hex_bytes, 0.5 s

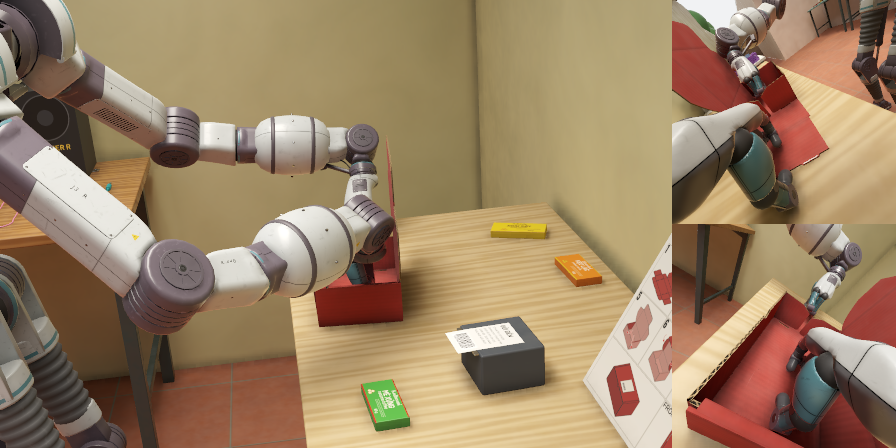R -14 822 1736, 1 100 2, 2 -2 100, 25, tips 24 27 133, 25 89 135, 8 54 93. L -14 821 2042, 0 99 -11, 1 11 99, 26, tips 24 -26 134, 25 -90 135, 9 -54 93. Base. Camera 823, -3 35 94, 100 8 0

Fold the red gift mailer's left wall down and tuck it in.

800800800800800800B208007F38038008008008008008007F979473AA577F6804C79800800800800800800800800800800800800
